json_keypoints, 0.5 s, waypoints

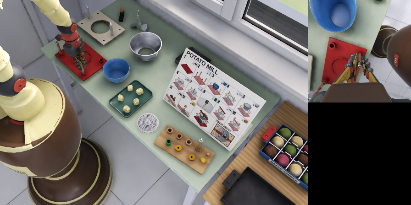R 376 -58 93, 1 0 -100, -100 8 -1, 13. Base. Camera -400 -725 1254, 50 17 -85, 33 -94 0
{"arm": {"points": [374.4, -57.9, 213.4, 392.8, -59.3, 93.7, 359.4, -56.8, 93.2]}, "base": [0.0, 0.0, 0.000]}

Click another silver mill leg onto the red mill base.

{"arm": {"points": [374.4, -57.5, 209.1, 391.3, -59.2, 89.4, 362.8, -57.1, 88.8]}, "base": [0.2, 0.2, 0.000]}
